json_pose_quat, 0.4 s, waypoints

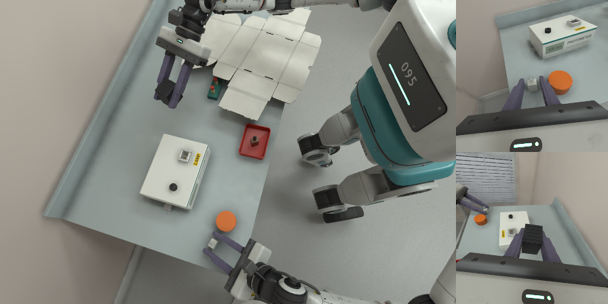R 656 -146 1010, 56 59 -59, 73 -69 0, 39. L 611 232 832, 62 -52 -58, -65 -76 0, 41. Base. Camera 512 245 1586, 1 -34 -94, -98 17 -8
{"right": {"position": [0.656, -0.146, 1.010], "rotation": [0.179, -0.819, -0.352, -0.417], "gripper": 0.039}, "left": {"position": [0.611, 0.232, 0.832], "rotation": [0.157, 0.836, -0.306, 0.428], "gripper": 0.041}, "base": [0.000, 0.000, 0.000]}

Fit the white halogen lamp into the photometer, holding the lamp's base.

{"right": {"position": [0.656, -0.146, 1.011], "gripper": 0.000}, "left": {"position": [0.614, 0.229, 0.830], "rotation": [0.156, 0.836, -0.305, 0.428], "gripper": 0.001}}
